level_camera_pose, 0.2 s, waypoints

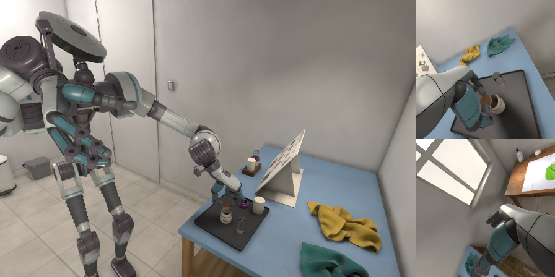R -175 144 400, 94 34 9, -7 43 -90, 119, tips 21 -14 152, 30 130 154, 6 130 155. L 108 573 708, 1 100 0, -99 1 14, 14, tips 24 -34 134, 26 -80 135, 9 -56 79. Camera 640, 2 37 93, 100 -5 0
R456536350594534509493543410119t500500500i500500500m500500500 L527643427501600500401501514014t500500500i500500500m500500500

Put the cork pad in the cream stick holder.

L527646424501600500401501514000t500496498i501506498m500501501
